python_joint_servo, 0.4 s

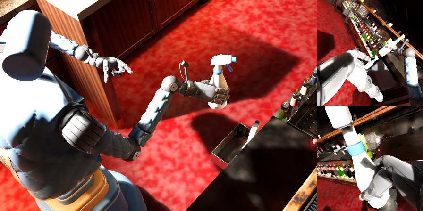R joints 29 -3 -1 106 -40 -73 101, 650 -330 519, 82 3 -58, 4 -100 0, 72, tips 17 -1 124, 27 87 125, 6 89 124, -16 87 121. L joints 77 57 -107 109 19 16 130, 447 81 485, -35 -91 -23, -93 32 15, 71, tips 17 13 122, 29 -105 124, 6 -44 75, -13 -40 66. Torso joints 269. Camera -123 -912 1626, 38 50 -78, 69 -71 -11
right.servo_j([0.500, -0.052, -0.015, 1.843, -0.700, -1.279, 1.762])
right.gripper.move(0.072)
right.move_thumb(0.017, -0.001, 0.124)
right.move_index(0.027, 0.087, 0.125)
right.move_middle(0.006, 0.089, 0.124)
right.move_ring(-0.016, 0.087, 0.121)
left.servo_j([1.350, 0.990, -1.866, 1.901, 0.323, 0.287, 2.273])
left.gripper.move(0.071)
left.move_thumb(0.017, 0.013, 0.122)
left.move_index(0.029, -0.105, 0.124)
left.move_middle(0.006, -0.044, 0.075)
left.move_ring(-0.013, -0.040, 0.066)
torso.move(0.269)

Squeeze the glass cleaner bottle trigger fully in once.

right.servo_j([0.495, -0.088, 0.022, 1.787, -0.723, -1.233, 1.746])
right.gripper.move(0.058)
right.move_thumb(0.020, 0.029, 0.124)
right.move_index(0.026, 0.070, 0.124)
right.move_middle(0.006, 0.081, 0.123)
right.move_ring(-0.016, 0.082, 0.121)
left.servo_j([1.334, 0.960, -1.884, 1.847, 0.336, 0.316, 2.278])
left.move_index(0.029, -0.105, 0.123)
left.move_ring(-0.013, -0.040, 0.067)
torso.move(0.310)
